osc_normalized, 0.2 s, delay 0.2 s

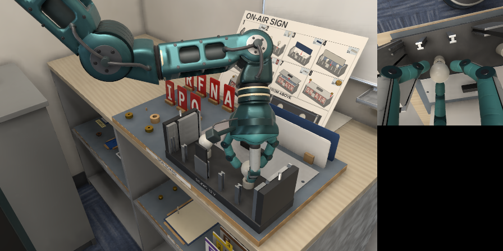R 493 -170 100, 1 2 -100, 39 92 2, 41, tips 0 -29 152, 25 14 153, -25 15 153. Base. Camera 225 -598 555, 25 78 -57, 94 -34 -6

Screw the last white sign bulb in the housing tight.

[-0.003, 0.000, 0.004, 0.000, 0.001, 0.188, 0.44, 0.000, 0.000, 0.000, 0.000, 0.000, 0.000, 0.000, 0.000, 0.000, 0.000, 0.000, 0.000]
